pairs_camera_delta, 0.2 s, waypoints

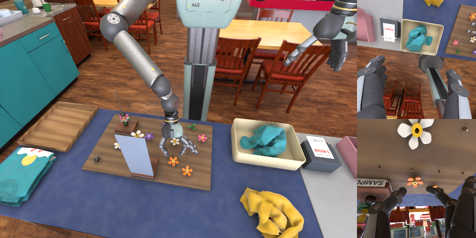R -20 153 755, 6 95 32, 100 -7 2, 42, tips 0 -31 145, 23 100 131, 0 29 147, -23 100 131. L 451 -192 570, 0 69 72, -99 -8 7, 126, tips 0 76 145, 23 -74 147, 0 -74 147, -23 -74 147. Base. Camera 718, 0 -69 -72

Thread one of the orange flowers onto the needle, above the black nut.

R: position x=-2 y=+8 z=+5 grip=+1 thumb thumb_x=+0 thumb_y=+0 thumb_z=+0 index index_x=+0 index_y=+3 index_z=-3 middle middle_x=+0 middle_y=+0 middle_z=+0 ring ring_x=+0 ring_y=+2 ring_z=-2 | L: position x=+0 y=+0 z=+0 | base forward=+0 left=+0 turn_left=+0.0
